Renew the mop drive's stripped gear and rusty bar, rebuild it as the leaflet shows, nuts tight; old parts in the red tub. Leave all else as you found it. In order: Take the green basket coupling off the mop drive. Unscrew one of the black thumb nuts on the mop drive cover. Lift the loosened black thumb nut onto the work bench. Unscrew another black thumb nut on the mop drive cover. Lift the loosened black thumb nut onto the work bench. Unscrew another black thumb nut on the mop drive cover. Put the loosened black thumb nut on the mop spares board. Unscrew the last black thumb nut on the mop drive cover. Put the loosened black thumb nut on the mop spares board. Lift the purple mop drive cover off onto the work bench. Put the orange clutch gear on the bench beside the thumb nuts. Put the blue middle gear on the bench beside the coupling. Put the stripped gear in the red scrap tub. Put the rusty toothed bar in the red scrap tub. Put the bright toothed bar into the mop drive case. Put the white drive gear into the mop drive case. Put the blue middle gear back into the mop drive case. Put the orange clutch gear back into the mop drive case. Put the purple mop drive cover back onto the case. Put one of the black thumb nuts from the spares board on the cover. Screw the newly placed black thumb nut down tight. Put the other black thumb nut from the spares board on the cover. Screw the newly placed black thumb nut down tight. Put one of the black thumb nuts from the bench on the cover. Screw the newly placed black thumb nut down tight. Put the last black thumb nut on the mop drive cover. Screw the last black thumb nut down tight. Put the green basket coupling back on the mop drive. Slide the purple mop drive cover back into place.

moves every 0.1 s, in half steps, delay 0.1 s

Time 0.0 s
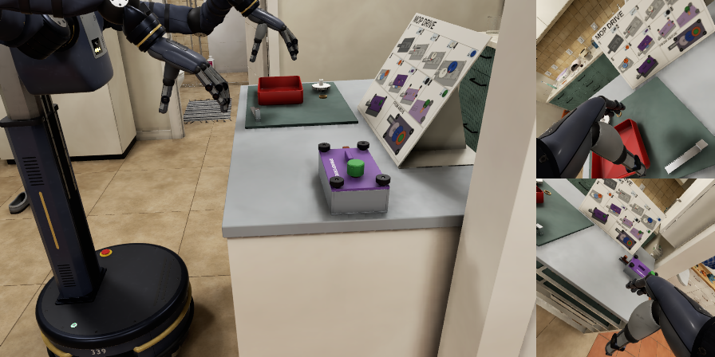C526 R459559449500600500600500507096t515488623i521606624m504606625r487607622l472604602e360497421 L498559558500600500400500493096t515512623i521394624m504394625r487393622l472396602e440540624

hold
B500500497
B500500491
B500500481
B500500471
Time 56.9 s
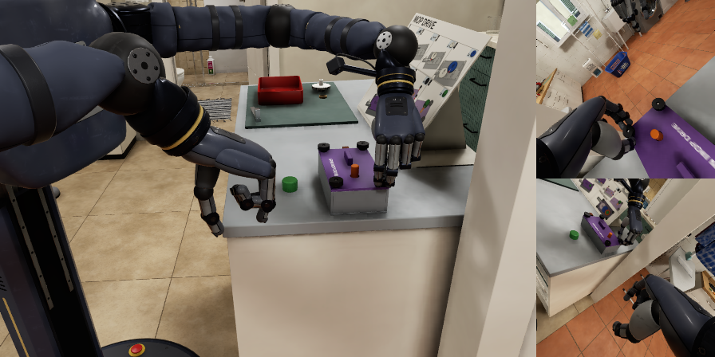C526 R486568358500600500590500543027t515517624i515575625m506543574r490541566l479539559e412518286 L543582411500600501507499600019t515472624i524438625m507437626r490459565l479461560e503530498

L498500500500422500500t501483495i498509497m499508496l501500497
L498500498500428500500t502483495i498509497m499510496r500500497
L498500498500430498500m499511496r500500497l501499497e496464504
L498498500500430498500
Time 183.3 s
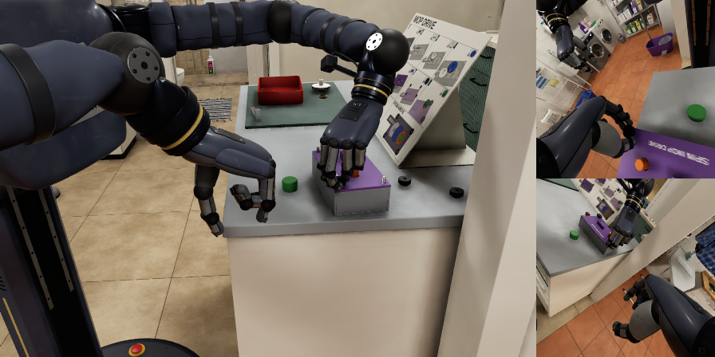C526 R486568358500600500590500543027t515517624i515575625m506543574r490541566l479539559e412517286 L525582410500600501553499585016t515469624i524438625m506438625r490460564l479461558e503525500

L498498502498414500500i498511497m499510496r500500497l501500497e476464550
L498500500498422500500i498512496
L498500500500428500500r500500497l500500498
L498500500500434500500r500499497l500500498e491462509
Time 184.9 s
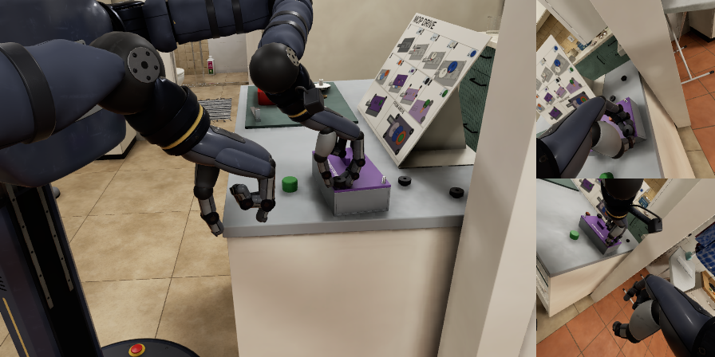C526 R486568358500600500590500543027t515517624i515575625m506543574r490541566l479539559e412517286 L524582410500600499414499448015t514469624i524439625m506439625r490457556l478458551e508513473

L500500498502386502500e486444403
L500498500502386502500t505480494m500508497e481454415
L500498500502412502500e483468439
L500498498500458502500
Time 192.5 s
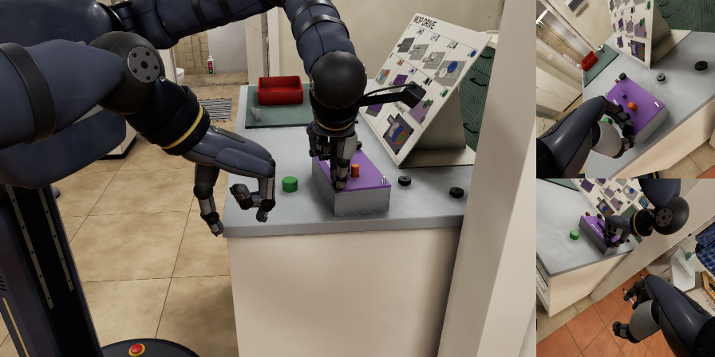C526 R486568358500600500590500543027t515517624i515575625m506543574r490541566l479539559e412517286 L525582409500600500491500400015t515469624i524439625m506438625r490457556l478458551e505505455

L498498500500502500500t500501500i500499500m500499500
L498498500500504500500t500502500i500497500m500498500
L500500500500522500500t500503500i500496500m500497500
L500500500500562500500t500506500i500493500m500494500r500501501l500501501
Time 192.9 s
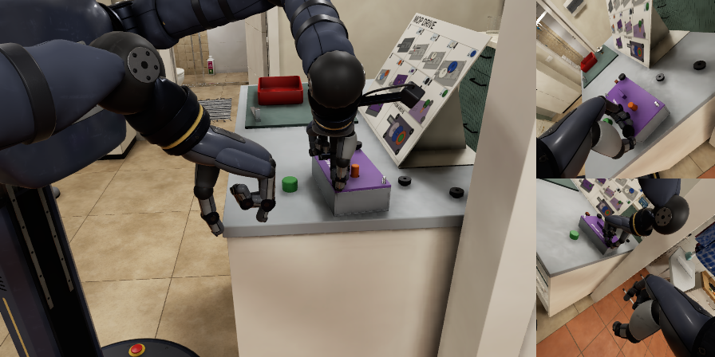C526 R486568358500600500590500543027t515517624i515575625m506543574r490541566l479539559e412517286 L525582409500600500483500401021t515471624i524436626m506435625r490457556l478458551e505504455

L498500502500596500500t500506500i499493500m500494500r500501502e495466541
L498498502500608500500m500496500r500502506l501502505
L498498502500608500500r500501504l501501504
L498500502500608500500r500502504l501502504e495478579
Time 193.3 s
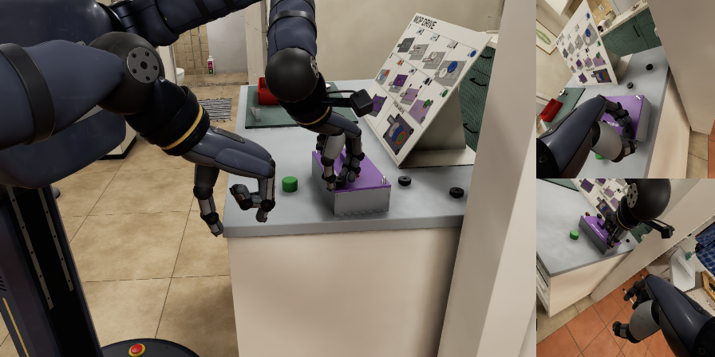C526 R486568358500600500590500543027t515517624i515575625m506543574r490541566l479539559e412517286 L525581409500600500425500434032t515477624i524430626m506430626r490459560l478460554e504499463

L500500502500608500500r500502503l500501505
L500500502498608500500r500501503
L498500502498608502500e488526615
L500500502500608502500r500500502
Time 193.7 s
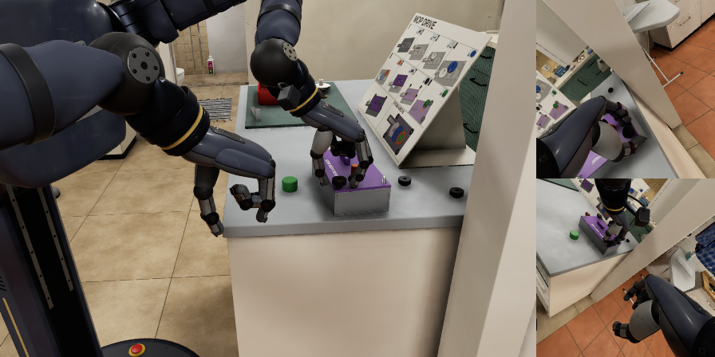C526 R486568358500600500590500543027t515517624i515575625m506543574r490541566l479539559e412517286 L524581410500600501402499521033t515477624i523429626m506430626r490461564l478461559e502499488

L502500502498600500500r500500502
L502500502498582500500r500499501e480504554
L502500502498568500500r500499501
L502500500498564500500
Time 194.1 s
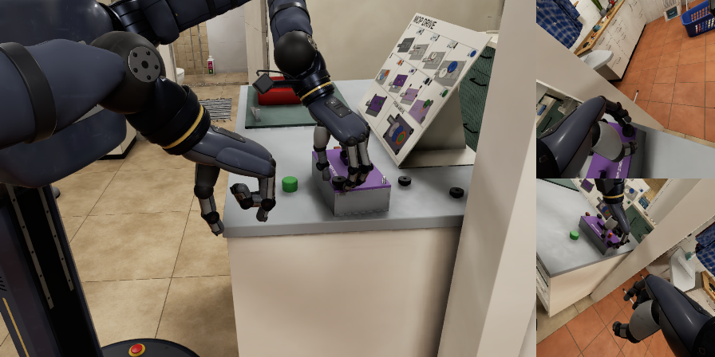C526 R486568358500600500590500543027t515517624i515575625m506543574r490541566l479539559e412517286 L524582410500600501431499573033t515477624i523429626m506430626r490460566l478461560e498501500

L502500500498560500500
L504498500500554500500e502528518
L504500502500552500500e508560521
L500502502500554500500e510572519
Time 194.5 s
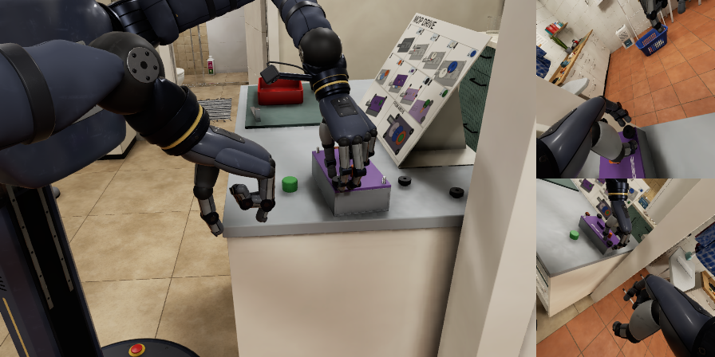C526 R486568358500600500590500543027t515517624i515575625m506543574r490541566l479539559e412517286 L524581410500600501469499595033t515477624i523429626m506430626r490460566l478461560e497503504

L500500502500564500500e513582507
L500500500500574500500e515588493
L500500500500582500500
L502500500500594500500
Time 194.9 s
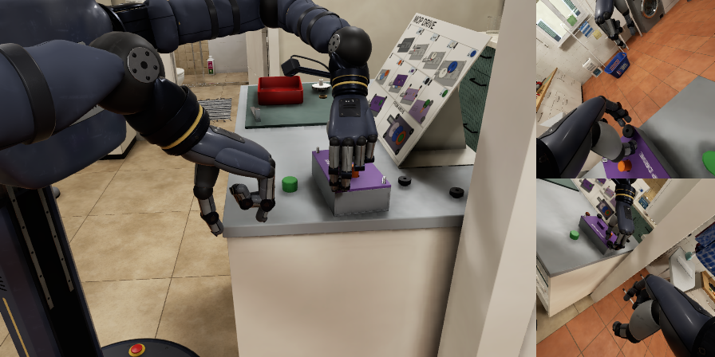C526 R486568358500600500590500543027t515517624i515575625m506543574r490541566l479539559e412518286 L524582410500600501527499596033t515477624i523429626m506430626r490460566l478461560e501523503

L502500498500598500500
L500500498500572500500
L500500498500538500500
L498500500500516500500
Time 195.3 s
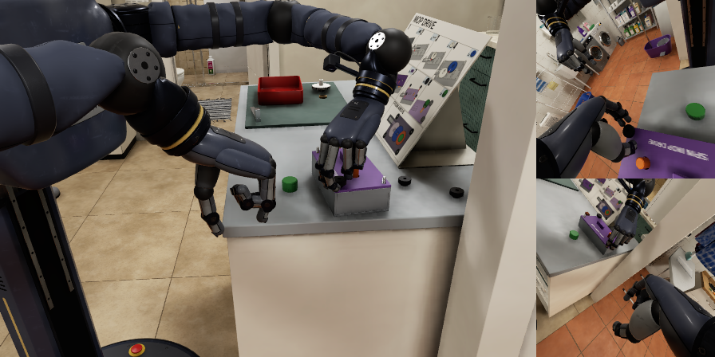C526 R486568358500600500590500543027t515517624i515575625m506543574r490541566l479539559e412518286 L525581410500600500572500569033t515477624i523429626m506430626r490460566l478461560e506527492

hold
hold
hold
Lt500495500i500506500m500506500
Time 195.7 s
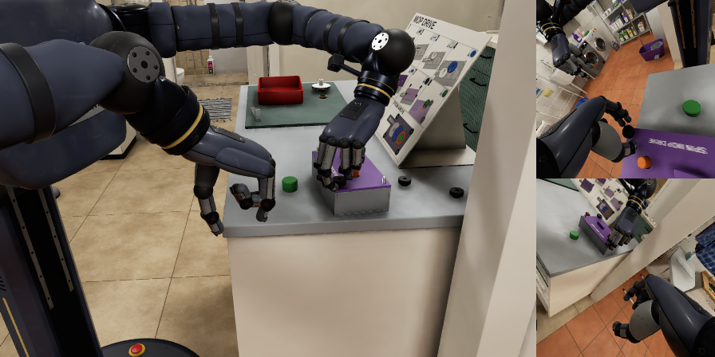C526 R486568358500600500590500543027t515517624i515575625m506543574r490541566l479539559e412518286 L525581410500600500574500567033t515477624i523429626m506430626r490460566l478461560e506528491

hold
L500500500500498500500t500495500i500506500m500506500
Lt500495500i500506500m500506500
L500500500500498500500t500496500i500506500m500506500
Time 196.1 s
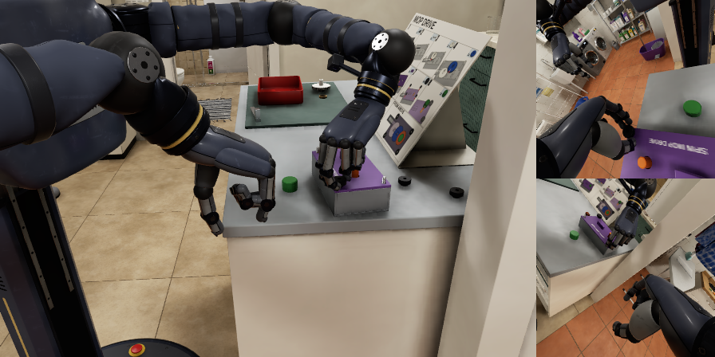C526 R486568358500600500590500543027t515517624i515575625m506543574r490541566l479539559e412518286 L525581410500600500573500568022t515472624i523436626m506436626r490460566l478461560e506527491

Lt500496500i500506500m500503500
L500500502500498500500t500496499i500502499m500503498
L502500502500490500500t501488497i499505498m500506497r500500498l501499498
L502500502502450500500t502481494i498508497m499510496r500500497e487490541
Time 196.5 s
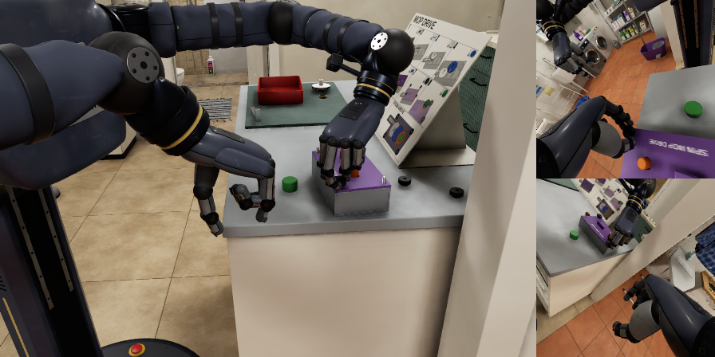C526 R486568358500600500590500543027t515517624i515575625m506543574r490541566l479539559e412518286 L525581410500600500571500571017t515470625i524439626m506438626r490460566l478461559e506528492

L500500502502412500500t502480493i498510496m499511495l501499497
L498500502498406498500t502480493i498511496m499512495r500500497e472476571
L496498502498414498500r500500497l500500498e474462554
L498498500498420500500t503481494l500500498
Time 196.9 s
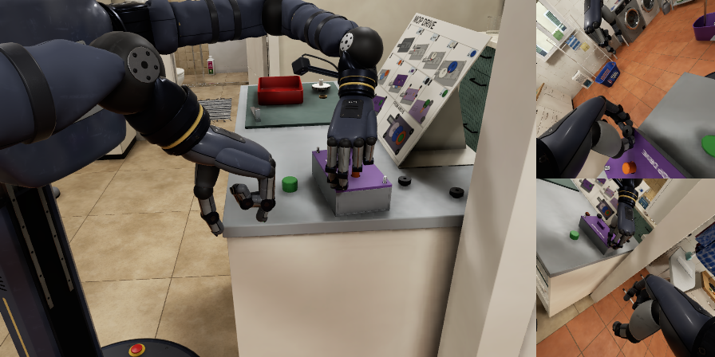C526 R486568358500600500590500543027t515517624i515575625m506543574r490541566l479539559e412517286 L525582410500600501513499599015t514469624i524440625m506438626r490460562l479460556e500522505

L498498498498428500500r500500497l500500498e486458519
L498498498500434500500
L498498500500436500500t504480493r500499497l500499498e496486502
L498500500500434500500
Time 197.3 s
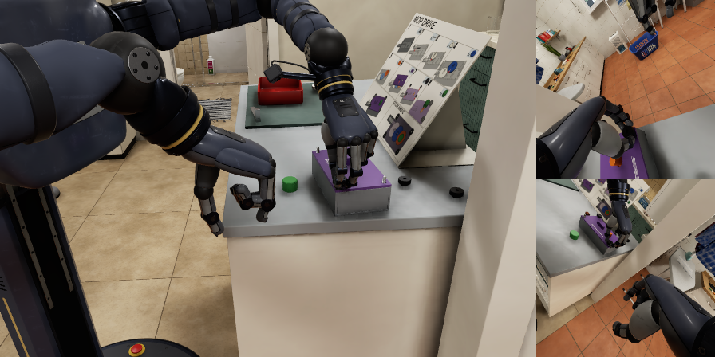C526 R486568358500600500590500543027t515517624i515575625m506543574r490541566l479539559e412517286 L524582410500600501467500594015t514469624i524440625m506439625r490460559l479460554e498515508

L498500500500428500500
L498498500500426500500r500499498l500499498
L500500498500418500500
L500500498500404500500
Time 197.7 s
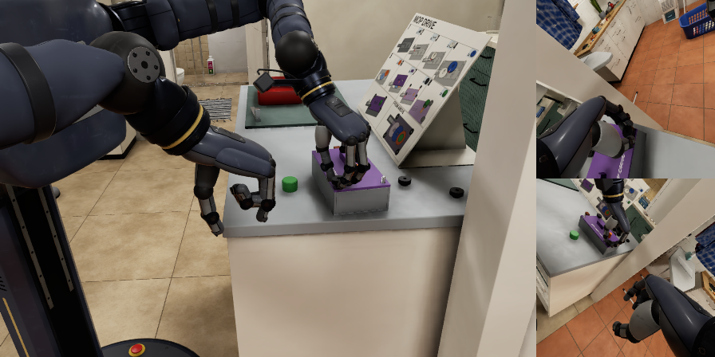C526 R486568358500600500590500543027t515517624i515575625m506543574r490541566l479539559e412517286 L524582410500600500418500557015t514469624i524440625m506439625r490458557l478458552e501516504

L500498498500394500500r499499499
L500500498502388500500e532494397
L500500496502386500500
L500498496502388502500e517498392
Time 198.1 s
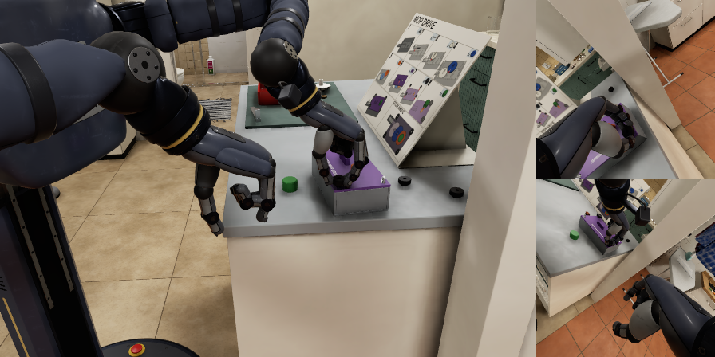C526 R486568358500600500590500543027t515517624i515575625m506543574r490541566l479539559e412517286 L524582410500600499401500488015t514469624i524440625m506439625r490458556l478458551e506516489

L498500498502388502500e505466391
L498500500502386502500e493442392
L498498498502386502500e484442403
L498498498502388502500e481458417
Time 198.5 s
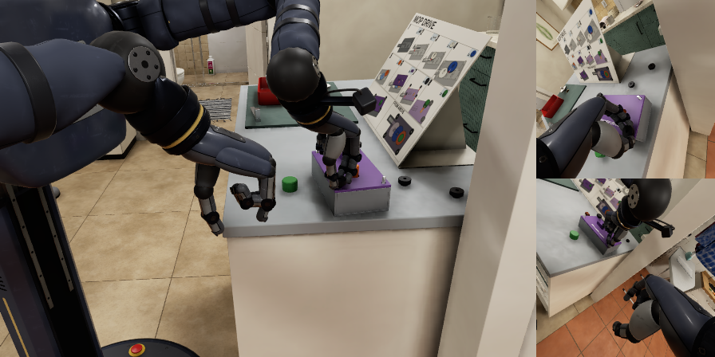C526 R486568358500600500590500543027t515517624i515575625m506543574r490541566l479539559e412517286 L524582410500600500453500412015t514469624i524440625m506439625r489458556l478458551e506507462

L500498498500414500500e485474441
L500498500500458500500
hold
hold
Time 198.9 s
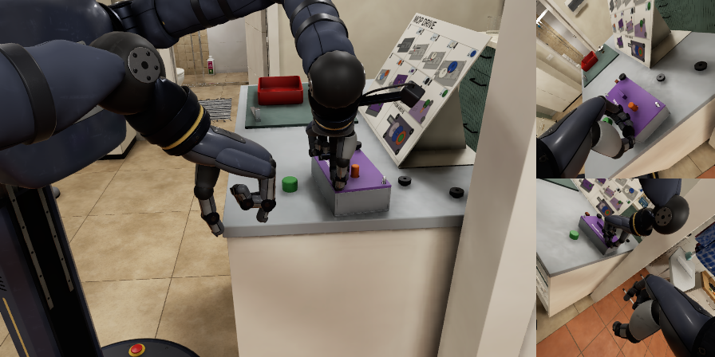C526 R486568358500600500590500543027t515517624i515575625m506543574r490541566l479539559e412517286 L525581409501600500491500400015t514469624i524440625m506439625r489458556l478458551e504503454

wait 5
Lt502490497i499505499m500506498
Lt499500500i500501500m500501500
L498498500500504500500t500501500i500499500m500499500
L498498500500514500500t500502500i500497500m500497500
L498498500500550500500t500503500i500496500m500496500e495478514
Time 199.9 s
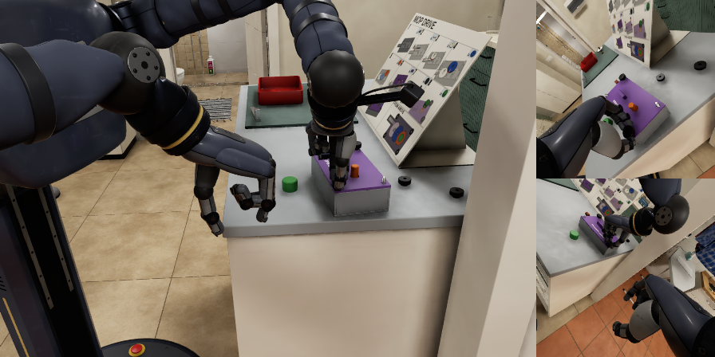C526 R486568358500600500590500543027t515517624i515575625m506543574r490541566l479539559e412517286 L524581410500600500488500401019t514471624i524439626m506437626r489458556l478458551e504503454

L498498500500588500500t500507500i500492500m500492500r500501502l500501501
L498498500500604500500r501503503l500500503
L498500502500608500500t501503500m500496499r500501506l500501504e495470561
L500500502500608500500i500498500r500501504l501503504
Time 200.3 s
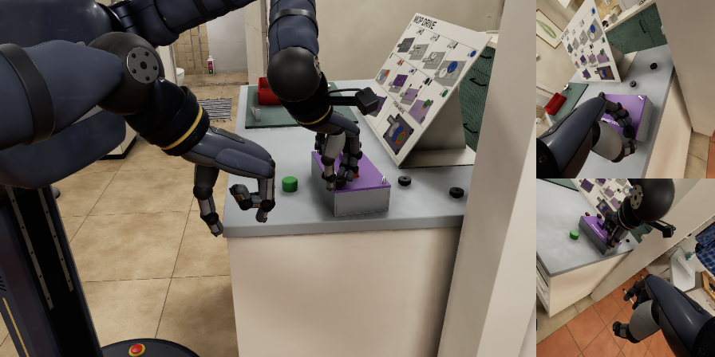C526 R486568358500600500590500543027t515517624i515575625m506543574r490541566l479539559e412517286 L524581410500600500423500437033t514478624i524431626m506430626r490460559l478459554e503496465

L500500502500608500500r500500503l501502505e493484585
L498500502500608500500t500499500m501500500r500500502e495506603
L498500500498608502500r500500502
L500500502498606502500r500500502l500500502e490548617
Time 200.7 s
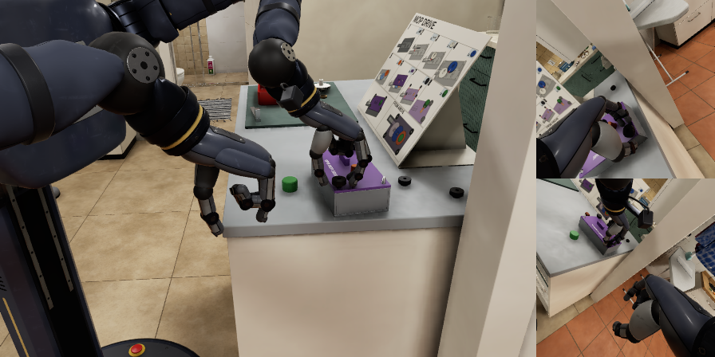C526 R486568358500600500590500543027t515517624i515575625m506543574r490541566l479539559e412517286 L524581409499600501401499515032t515477624i524430626m506430625r490460563l478461558e502497486

L502500504498602500500r500500502
L502500504498588500500r500500502
L502500502498572500500r500500502l501500500
L502500500498566500500
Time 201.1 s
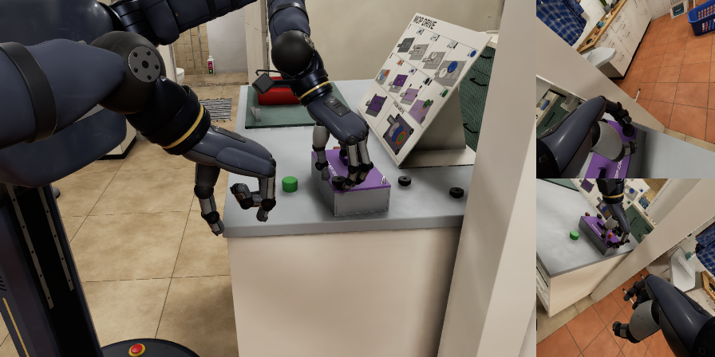C526 R486568358500600500590500543027t515517624i515575625m506543574r490541566l479539559e412517286 L524581410500600501433499574032t515477624i524430626m507430625r490460565l478461560e498502502

L502500500500562500500
L504498500500558500500e499518512
L504500500498556500500e505550518
L502500500498556500500e509570515
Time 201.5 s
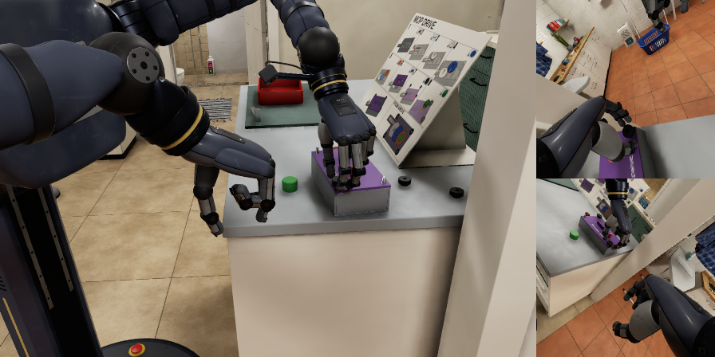C526 R486568358500600500590500543027t515517624i515575625m506543574r490541566l479539559e412517286 L524581410500600500472500596032t515477624i524430626m507430625r490460566l479461560e498507506

L502500502500564500500e512580505
L500500502500574500500e515584491
L500500500500582500500e520574472
L500502500500594500500
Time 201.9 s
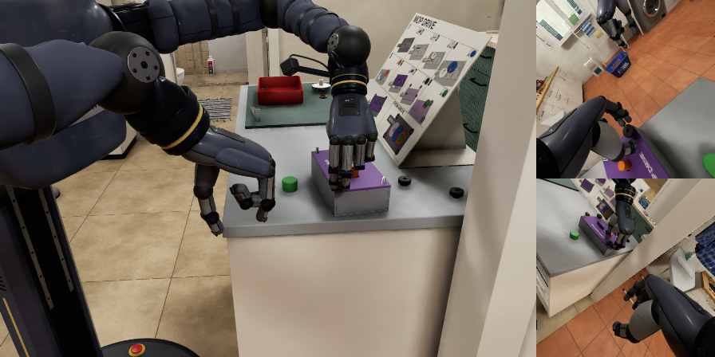C526 R486568358500600500590500543027t515517624i515575625m506543574r490541566l479539559e412517286 L524581410500600500526500597032t515477624i524430626m507430625r490460566l479461560e501524504

L500502498500598500500
L500500498500574500500e523508436
L500498498500542500500
L500498500500518500500
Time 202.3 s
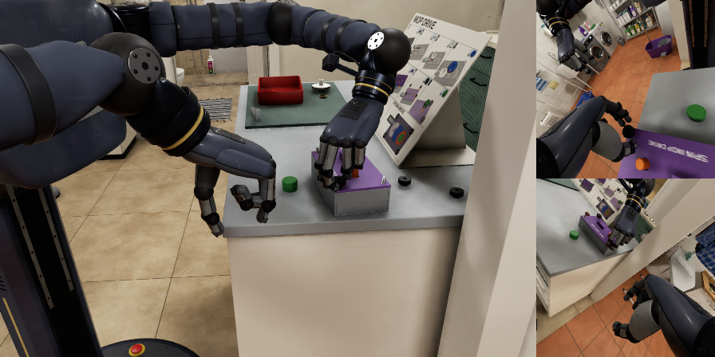C526 R486568358500600500590500543027t515517624i515575625m506543574r490541566l479539559e412518286 L524581410500600500572501569032t515477624i524430626m507430625r490460566l479461560e506528492

hold
hold
hold
hold
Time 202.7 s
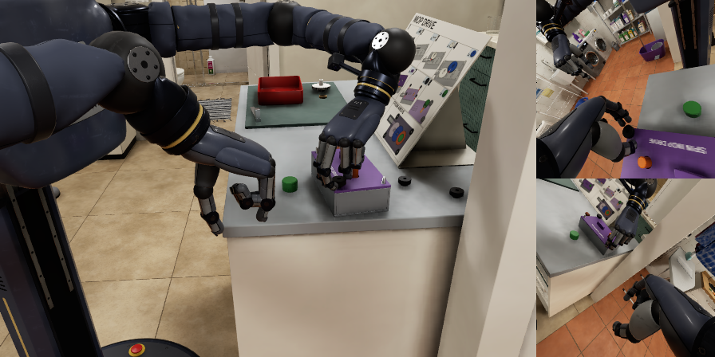C526 R486568358500600500590500543027t515517624i515575625m506543574r490541566l479539559e412517286 L524581410499600500574501568032t515477624i524430626m507430625r490460566l479461560e506528491

hold
L500500500
L500502500
hold
hold
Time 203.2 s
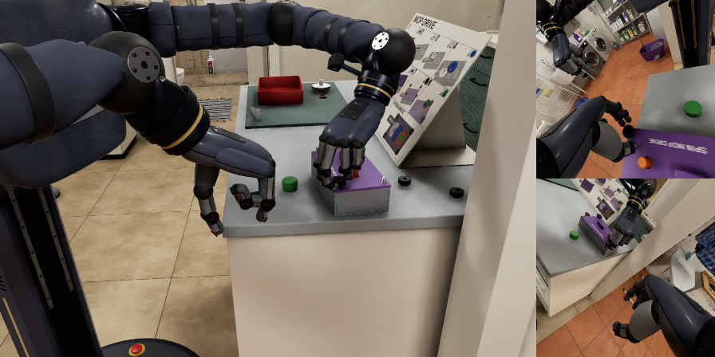C526 R486568358500600500590500543027t515517624i515575625m506543574r490541566l479539559e412517286 L524581410499600500574501568032t515477624i524430626m507430625r490460566l479461560e506528491

hold
Lt500495500i500506500m500505500
hold
L500500500500498498500t500495500i500506500m500505500
Lt500495500i500506500m500505500
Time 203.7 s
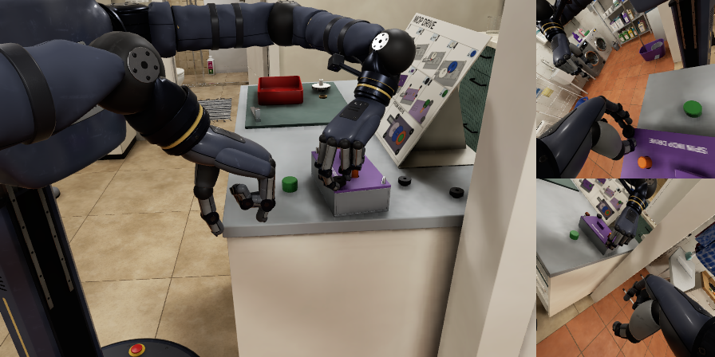C526 R486568358500600500590500543027t515517624i515575625m506543574r490541566l479539559e412517286 L524581410500600500573500568022t515472624i524436626m507434625r490460566l479461560e506528491

L500498500500498500500t500496500i500506500m500505500
Lt500496500i500506500m500505500
L500500500500498500500t500496499i499503499m500502499
L500500502500490500500t501488496i498506497m499505497r500499498l500500498
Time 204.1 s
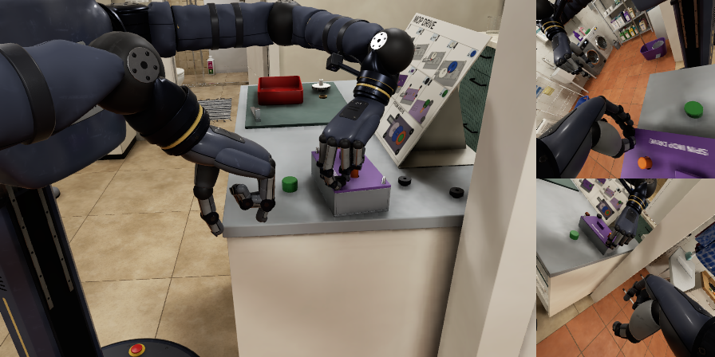C526 R486568358500600500590500543027t515517624i515575625m506543574r490541566l479539559e412517286 L524581409500600500572500569018t515470625i524439626m507437626r490460566l479461560e506528491

L500500502500452500500t502481493i498509496m499508496r500500497
L500500502502412500500t502480493m499509496l501500497e476484572
L498498502500404500500i498510497r500500497
L498498500498414500500t503482494i498511497r500500497l501499497e474460554
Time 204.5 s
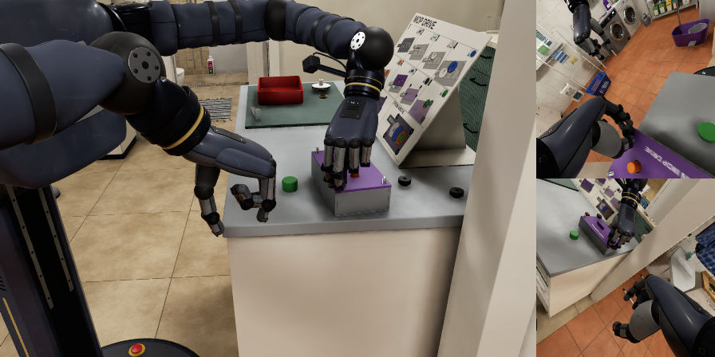C526 R486568358500600500590500543027t515517624i515575625m506543574r490541566l479539559e412517286 L524581410500600501527499596015t514468624i524439625m506438625r490460563l479461557e502525503

L498498500498422500500m500509496r500500497
L500498500500428500500r500500497l500500498
L500498500500432500500t504482494r500500497l500500498
L498500500500432500500e496488504
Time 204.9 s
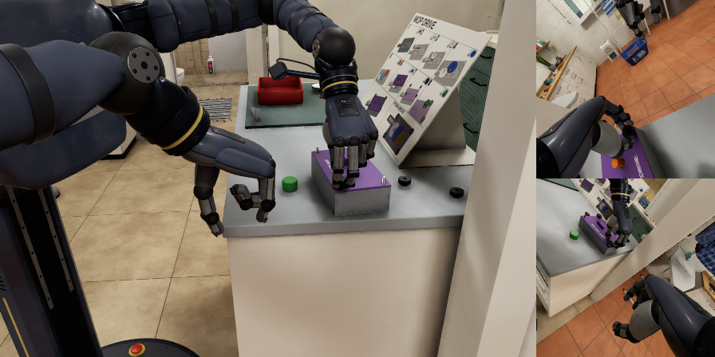C526 R486568358500600500590500543027t515517624i515575625m506543574r490541566l479539559e412518286 L524581410500600500472500596015t514468624i524440626m506438625r490460559l479460554e498517509

L498500500500428500500e502518500
L498498500500424500500t505481494r500499498l500499498
L500498498502418500500
L500500498502408500500
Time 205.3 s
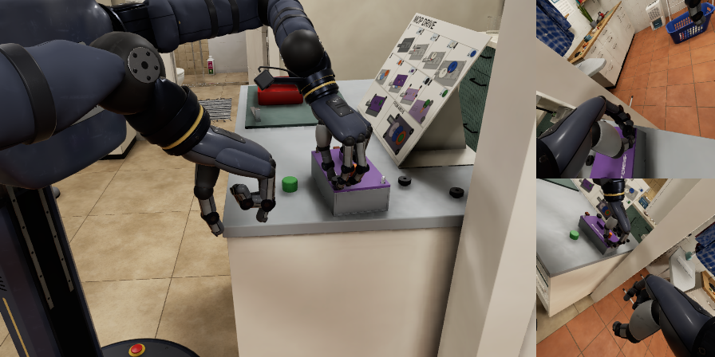C526 R486568358500600500590500543027t515517624i515575625m506543574r490541566l479539559e412518286 L524581410499600500425499566015t514468624i524440626m506438625r490459557l479459552e500520506

L500500498500398498500m500509497r499499499l500499499
L500500498500390500500
L500500498502386500500e531502393
L500500496504386502500r500498499e525496386
